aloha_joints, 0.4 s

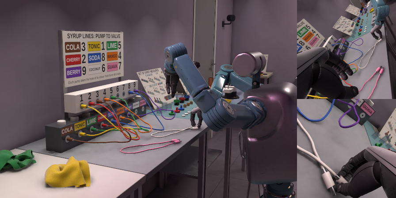R joints 131 31 -112 133 67 -91 128, 478 -138 16, 3 2 -100, 90 -43 2, 13, tips 15 31 125, 24 58 126, 7 58 126. L joints 146 81 -81 95 129 -94 -21, 423 369 288, 9 -17 -98, -58 79 -19, 25, tips 15 -27 124, 24 -67 126, 6 -67 125. Torso joints 152. Base. Camera -124 1693 520, 44 -88 -18, -90 -45 0
[2.556, 1.410, -1.420, 1.656, 2.260, -1.646, -0.363, 0.26, 0.015, -0.027, 0.124, 0.024, -0.067, 0.126, 0.006, -0.067, 0.125, 2.280, 0.548, -1.955, 2.330, 1.169, -1.584, 2.231, 0.13, 0.015, 0.031, 0.125, 0.024, 0.058, 0.126, 0.007, 0.058, 0.126, 0.152, 0.000, 0.000, 0.000]

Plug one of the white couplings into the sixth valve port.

[2.557, 1.410, -1.420, 1.655, 2.260, -1.646, -0.363, 0.26, 0.015, -0.026, 0.125, 0.023, -0.067, 0.126, 0.006, -0.066, 0.125, 2.278, 0.547, -1.957, 2.331, 1.168, -1.584, 2.233, 0.00, 0.018, 0.060, 0.113, 0.021, 0.045, 0.121, 0.005, 0.045, 0.119, 0.152, 0.000, 0.000, 0.000]
